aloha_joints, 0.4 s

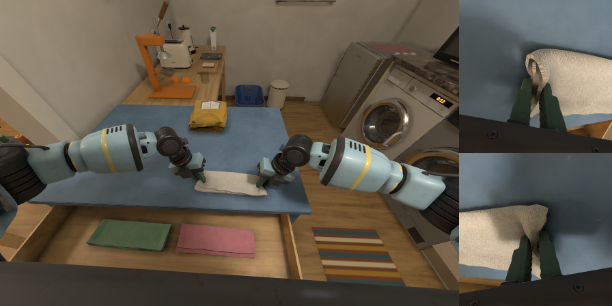R joints 92 37 -84 99 79 -67 63, 491 -99 820, 2 34 -94, -5 -94 -34, 11. L joints 99 40 -93 96 89 -62 52, 502 130 819, -1 -34 -94, -4 -94 34, 11. Torso joints 426. Base. Head 3 48. Camera 182 4 1333, 67 3 -74, 5 -100 0
[1.727, 0.692, -1.629, 1.681, 1.550, -1.078, 0.906, 0.10, 1.601, 0.640, -1.470, 1.734, 1.387, -1.175, 1.106, 0.10, 0.426, 0.000, 0.000, 0.000, 0.052, 0.838]

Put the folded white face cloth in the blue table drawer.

[1.728, 0.712, -1.610, 1.694, 1.575, -1.078, 0.880, 0.05, 1.604, 0.653, -1.455, 1.745, 1.406, -1.176, 1.098, 0.05, 0.426, 0.000, 0.000, 0.000, 0.052, 0.838]
